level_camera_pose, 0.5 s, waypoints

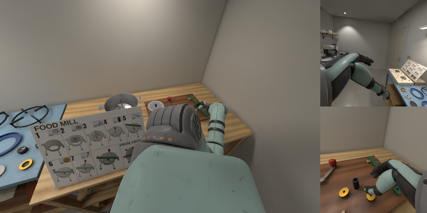R 259 547 568, -57 76 31, 48 0 88, 35, tips 12 16 104, 18 63 105, 3 63 105. L -419 41 -263, -61 54 58, 78 27 56, 81, tips 13 10 103, 18 -89 104, 3 -89 105. Base. Head -80 43. Camera 626, 2 69 72, 100 -3 0
R565637392443576531548500588035t500500500i500500500m500500500 L395510184439554558578527556081t500500500i500500500m500500500 B500500500 E500500

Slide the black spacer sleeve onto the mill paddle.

R554645398443576531548500588035 L395510184440554558578527556081
